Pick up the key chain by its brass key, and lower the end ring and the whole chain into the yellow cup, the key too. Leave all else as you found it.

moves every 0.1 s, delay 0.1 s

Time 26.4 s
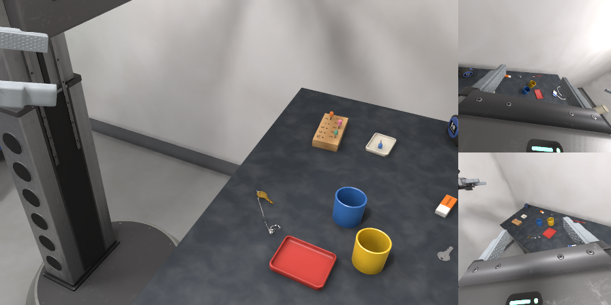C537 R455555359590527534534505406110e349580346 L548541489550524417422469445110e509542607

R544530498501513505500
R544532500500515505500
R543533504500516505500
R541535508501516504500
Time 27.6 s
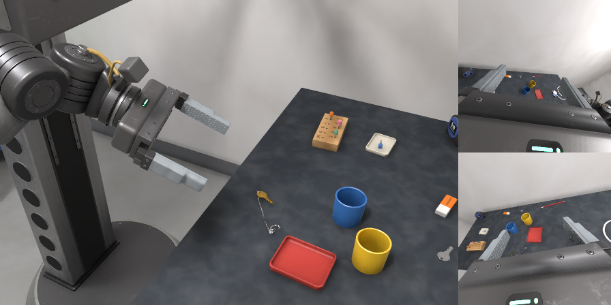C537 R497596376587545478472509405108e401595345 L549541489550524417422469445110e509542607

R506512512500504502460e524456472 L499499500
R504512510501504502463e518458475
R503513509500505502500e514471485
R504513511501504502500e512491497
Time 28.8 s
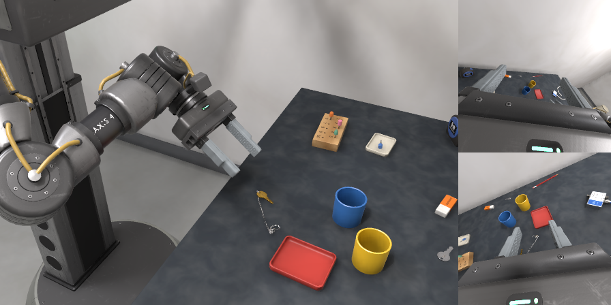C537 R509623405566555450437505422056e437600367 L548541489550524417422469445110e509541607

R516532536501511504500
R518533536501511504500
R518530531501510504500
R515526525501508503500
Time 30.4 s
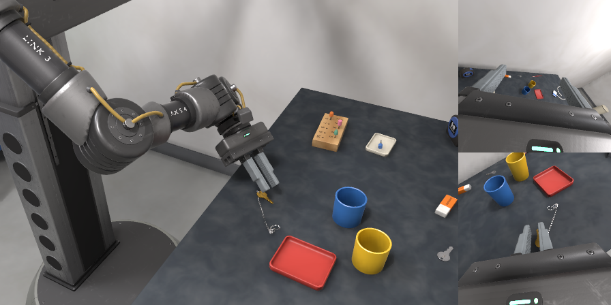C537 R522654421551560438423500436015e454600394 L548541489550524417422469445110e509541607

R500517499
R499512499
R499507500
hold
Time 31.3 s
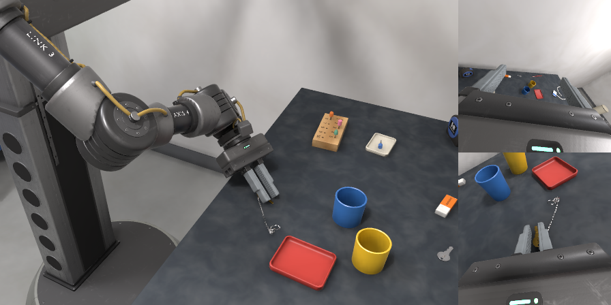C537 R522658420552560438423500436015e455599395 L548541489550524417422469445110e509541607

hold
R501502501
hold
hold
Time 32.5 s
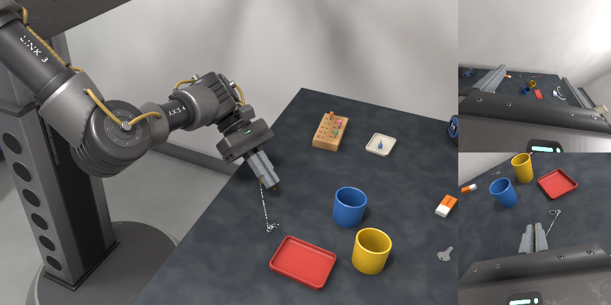C537 R523645421555561443427501431005e452600389 L548541489550524416422469445110e509541607

R507449496500492501500
R509447495500491501500
R511447493500491500500
R514448490500491500500
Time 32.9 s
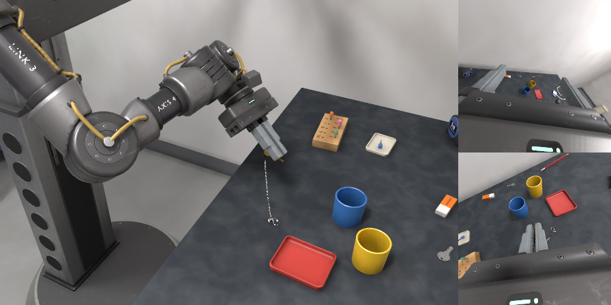C537 R526625419560563450436500423005e449602387 L548541489550524416422469445110e509541607

R517450487500491500500
R520453484500491500500
R523456481500491500500
R526461477500492501500
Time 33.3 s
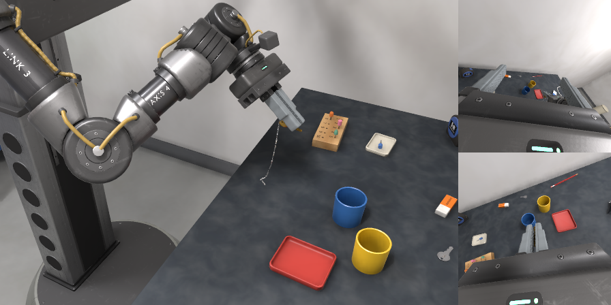C537 R533605414565563459446500416005e450603390 L548541489550524417422469445110e509541607

R529465475500492500500
R532470471500493500500
R534474469500494500500
R535479466500495500500
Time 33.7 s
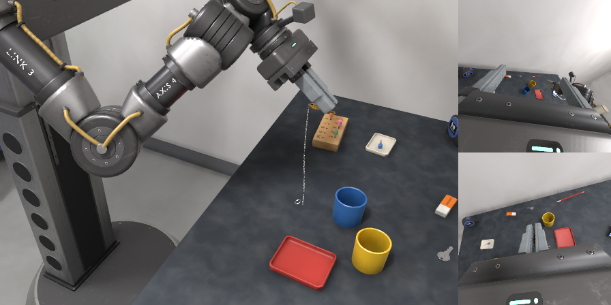C537 R545591403569564466455500410005e455598392 L548541489550524417422469445110e509541607

R536484466500496500500
R537488464500497500500
R536491465501497499500e513473478
R531494469501498499500e510476480
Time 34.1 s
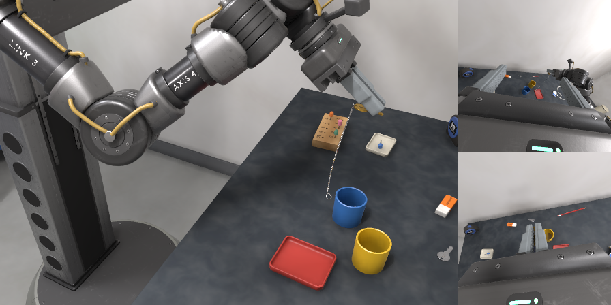C537 R560585389570565470460500408005e462587385 L548541489550524417422469445110e509541607

R525496475e508479484
R520497480500499500500
R516498484
R511500489
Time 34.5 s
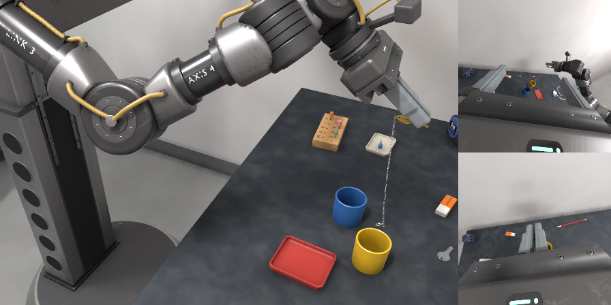C537 R570584379571565472462501407005e465580381 L548541489550524417422469445110e509542607

R507500493
hold
hold
hold
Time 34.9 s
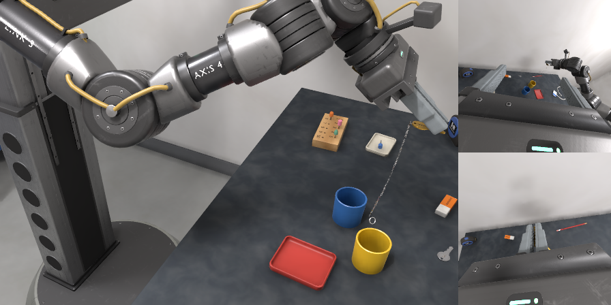C537 R572584376571565472462501407005e466578379 L548541489550524417422469445110e509542607

hold
hold
hold
hold
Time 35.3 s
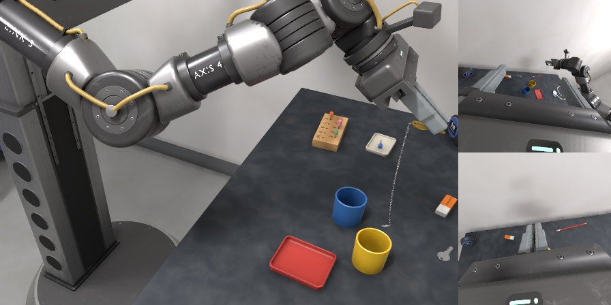C537 R572584377571565472462501407005e466578379 L548541489550524417422469445110e509542607

hold
hold
hold
hold
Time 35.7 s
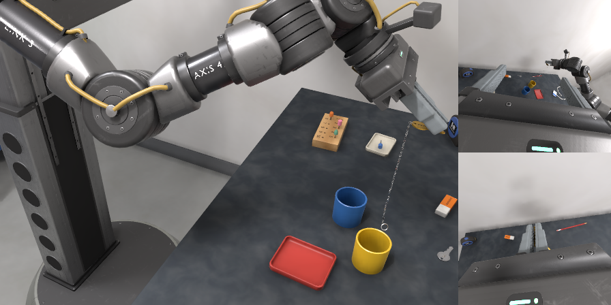C537 R572584377571565472462501407005e466578379 L548541489550524417422469445110e509542607

hold
hold
hold
hold
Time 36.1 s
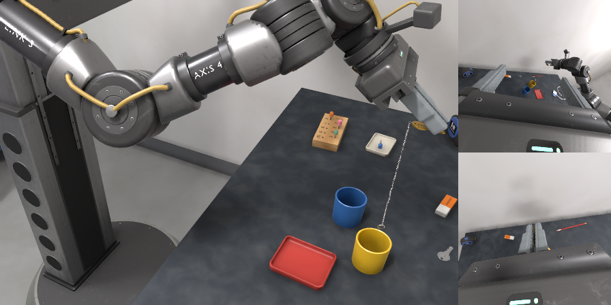C537 R572584377571565472462501407005e466578379 L548541489550524417422469445110e509542607

hold
hold
hold
hold
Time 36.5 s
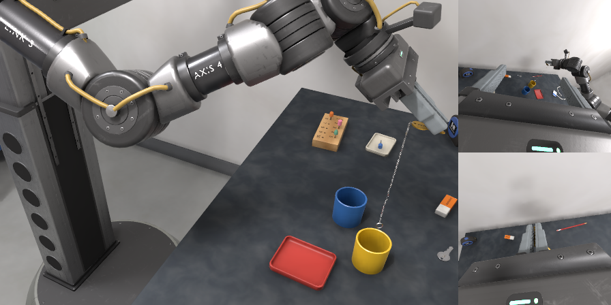C537 R572584377571565472462501407005e466578379 L548541489550524417422469445110e509542607

hold
hold
hold
hold
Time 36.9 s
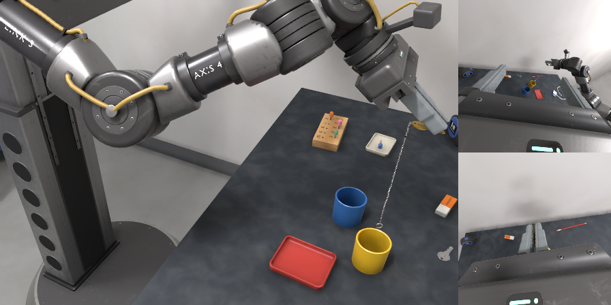C537 R572584377571565472462501407005e466578379 L548541489550524417422469445110e509542607

hold
hold
hold
hold
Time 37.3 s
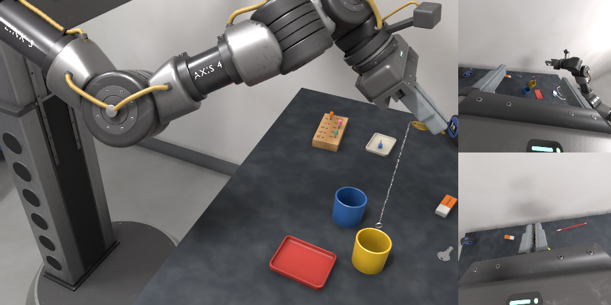C537 R572584377571565472462501407005e466578379 L548541489550524417422469445110e509542607

hold
hold
R500504499e499505499 L500504500e500503500
R500509499e499510499 L500509500e500509500
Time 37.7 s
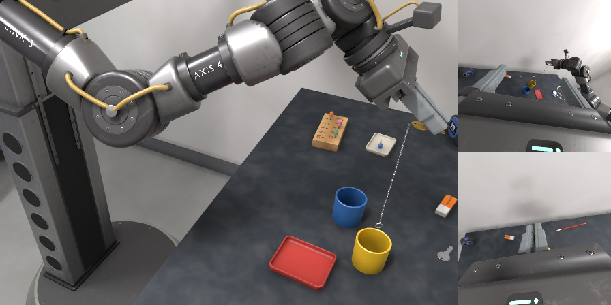C537 R572584377571565472462501407005e466578379 L548541489550524417422469445110e509542607

R500516500e499517500 L500515500e500515500
R500520500e499520499 L500520500e499520500
R500526500e498523498 L500525500e498522502
R500527500e498524498 L500527500e498522502
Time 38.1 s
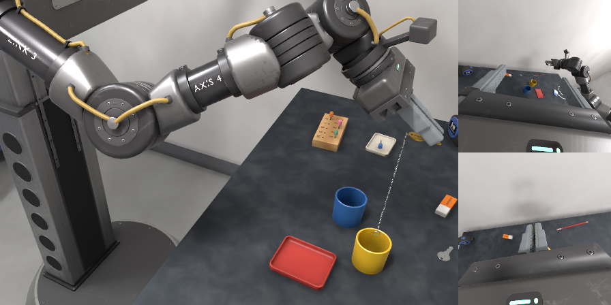C537 R572591376571565471462501407005e465586379 L548548489550524417422469445110e508549607

R500524500e499524499 L499525500e499522501
R499523500e499524499 L499524500e499523500
R499523500e499523499 L500523500e500523500
R500522500e499522499 L500521500e500522500
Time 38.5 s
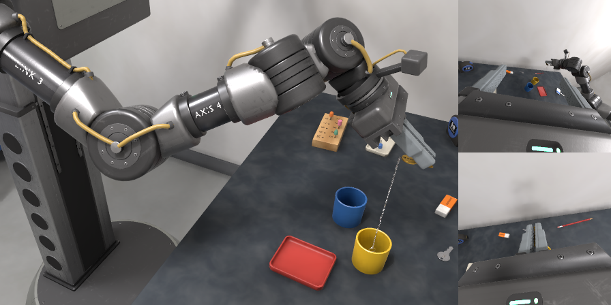C537 R572601376571565472462501407005e465595379 L548558489550524417422469445110e508558608

R500519500e500521500 L500519500e501521500
R500520500e500522500 L499521500e500521500
R500522500e499523499 L500522500e500522500
R500522500e500522500 L500521500e500522500
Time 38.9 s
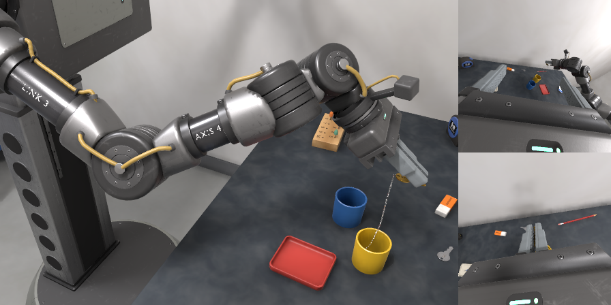C537 R572610377571565472462501407005e465604379 L548567489550524417422469445110e508567608

R500521499e500522499 L500521500e500522500
R500522500e500523499 L500523500e500523500
R500523500e499524499 L500524500e500524500
R500522500e499524500 L500522500e500523500
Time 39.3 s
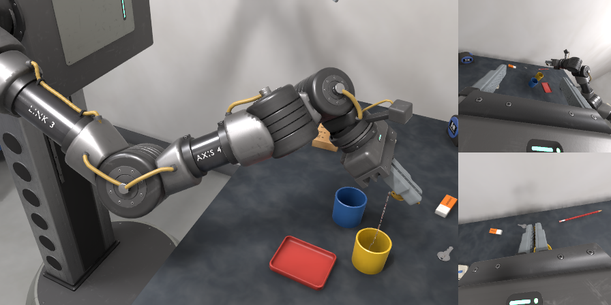C537 R572619376571565472462501407005e465613379 L548576489550524417422469445110e508576608

R500522500e499523500 L499522500e500522500
R499521500e499522499 L499521500e500521500
R499522500e499522499 L499522500e500522500
R500519500e500521500 L500519500e501521499
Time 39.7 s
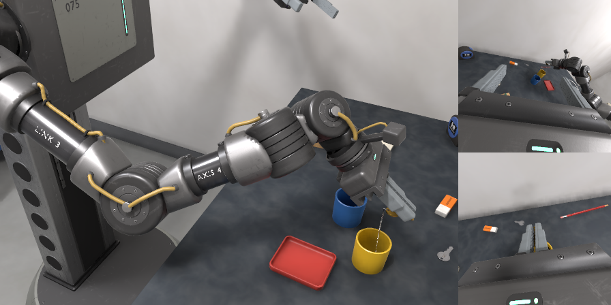C537 R572628376571565471462501407005e465622379 L548585489550524417422469445110e508585608

R500514500e502519501 L500514499e503520498
R500507500e502512501 L500507500e503513498
Le501505499
hold
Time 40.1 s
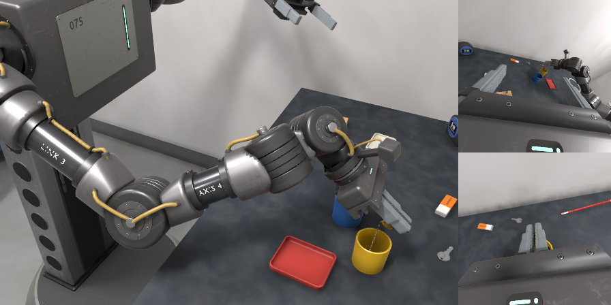C537 R572633376571565472462501407005e466627379 L548589489550524416422469445110e509591607

hold
L500501499
hold
hold
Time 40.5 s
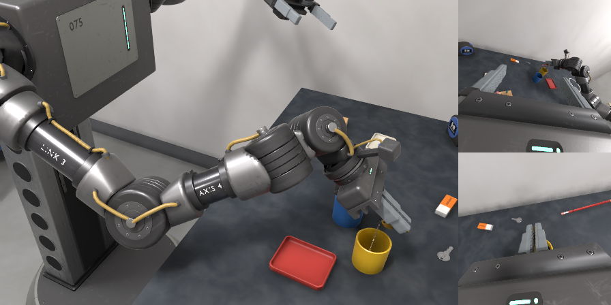C537 R572633376571565472462501407005e466627379 L548589489550524417422469445110e509591607

hold
hold
hold
hold
R499501500501500503500
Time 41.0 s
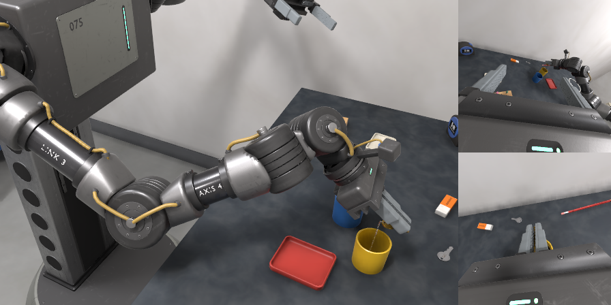C537 R572633376571565472462501407005e466627379 L548589489550524417422469445110e509591607

R498502500503500507500
R497504501505500513500
R496506502506500517500
R495506503507500518500
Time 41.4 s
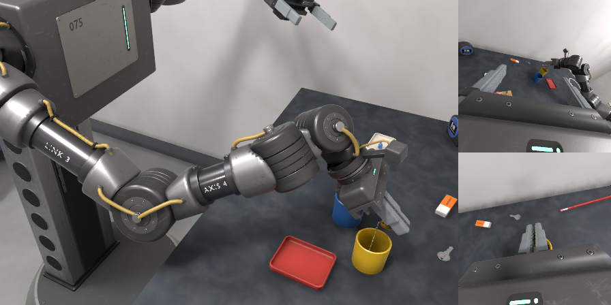C537 R571634376562574475462501407005e471622386 L548589489550524417422469445110e509591607

R494506503507500519500
R493506503507500519500
R493506503507499519500
R493506504507499518500
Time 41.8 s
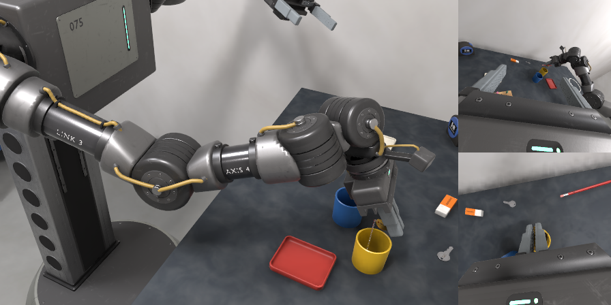C537 R569637378541590484462500407005e478608391 L548590489550524417422469445110e509591607

R493504504506500516500
R494503503505500512500
R496501501503500508500
hold
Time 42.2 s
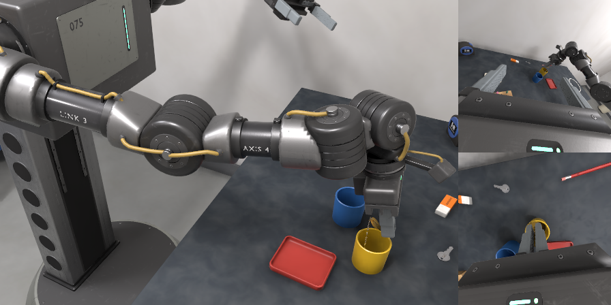C537 R566639379521597492463500407005e481593391 L548590489550524417422469445110e509591607

R499500500
hold
hold
hold
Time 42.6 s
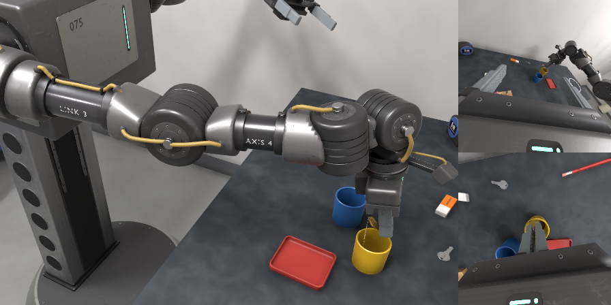C537 R566639379520598492463500407005e481593391 L548590489550524417422469445110e509591607

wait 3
R498506501
R496513501501500501500
R496521501e497518500
R498524500e497519501
